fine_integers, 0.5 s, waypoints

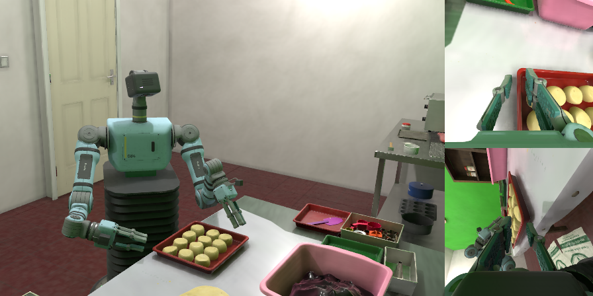R 535 -51 49, 21 94 -26, -5 -25 -97, 28. L 490 324 76, 60 32 -73, 67 -71 23, 26. Camera 1887 -175 781, -92 28 -27, 27 96 4
53516,-5088,4912,-18227,1909,-1552,2849,48978,32353,7617,-26264,-11740,-11234,2637

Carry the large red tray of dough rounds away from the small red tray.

52850,-7987,11744,-18112,1853,-1458,11041,47170,34058,14366,-24002,-11256,-13853,10969
